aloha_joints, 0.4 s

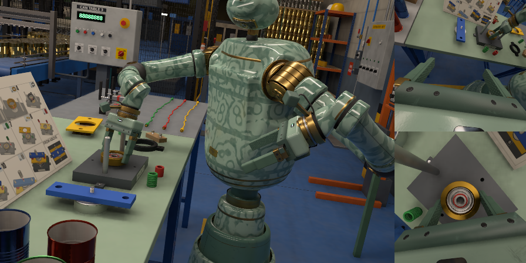R joints 82 17 -88 99 -148 94 24, 491 5 56, 26 15 -95, 51 -86 0, 81. L joints -39 49 73 119 -95 99 -68, 310 462 215, 59 -55 -59, -60 -79 14, 110. Torso joints 325. Base. Camera 791 1163 470, -42 -87 -25, -91 40 13
[-0.681, 0.856, 1.273, 2.076, -1.667, 1.731, -1.180, 1.00, 1.427, 0.304, -1.528, 1.723, -2.575, 1.647, 0.412, 0.74, 0.325, 0.000, 0.000, 0.000]

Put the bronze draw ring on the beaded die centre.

[-0.681, 0.856, 1.273, 2.076, -1.666, 1.731, -1.180, 1.00, 1.413, 0.304, -1.533, 1.719, -2.585, 1.634, 0.417, 0.65, 0.325, 0.000, 0.000, 0.001]
